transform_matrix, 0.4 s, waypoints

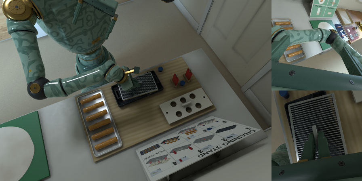R 505 -14 93, 23 49 -84, 91 -42 1, 7. L 362 -97 421, 28 -82 -50, -78 -50 39, 110. Base. Camera 843 -305 912, -34 28 -89, 68 73 -3
right matrix: 0.352 0.906 0.234 0.505 0.764 -0.423 0.488 -0.014 0.541 0.007 -0.841 0.093; gripper: 0.007
left matrix: 0.568 -0.776 0.276 0.362 -0.278 -0.496 -0.823 -0.097 0.775 0.391 -0.497 0.421; gripper: 0.110
base: 0.000 0.000 0.000

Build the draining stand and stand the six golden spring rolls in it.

right matrix: 0.284 0.940 0.189 0.498 0.791 -0.341 0.508 -0.010 0.542 0.005 -0.841 0.085; gripper: 0.000
left matrix: 0.567 -0.776 0.276 0.362 -0.278 -0.496 -0.823 -0.097 0.775 0.390 -0.497 0.421
